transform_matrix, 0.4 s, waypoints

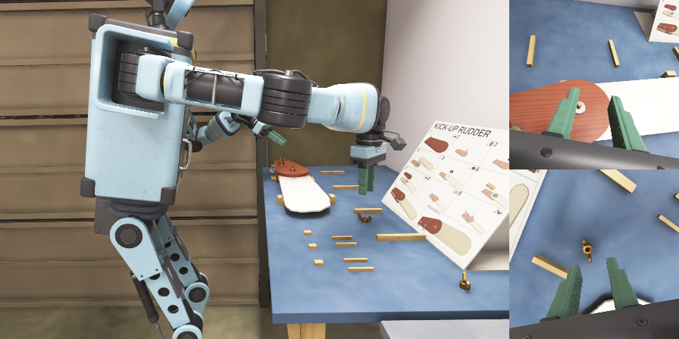R 565 -265 102, 0 1 -100, -81 -58 -1, 30. L 451 215 168, 75 -35 -57, -42 -91 0, 35. Base. Camera 147 -1018 348, 15 96 -23, 99 -15 -2
right matrix: 0.582 -0.813 0.003 0.565 -0.813 -0.582 0.011 -0.265 -0.007 -0.009 -1.000 0.102; gripper: 0.030
left matrix: 0.515 -0.423 0.745 0.451 -0.243 -0.906 -0.346 0.215 0.822 -0.003 -0.570 0.168; gripper: 0.035
base: 0.000 0.000 0.000

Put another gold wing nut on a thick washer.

right matrix: 0.619 -0.785 0.007 0.573 -0.785 -0.619 0.006 -0.255 0.000 -0.009 -1.000 0.011
left matrix: 0.516 -0.423 0.745 0.451 -0.243 -0.906 -0.346 0.215 0.822 -0.003 -0.570 0.168
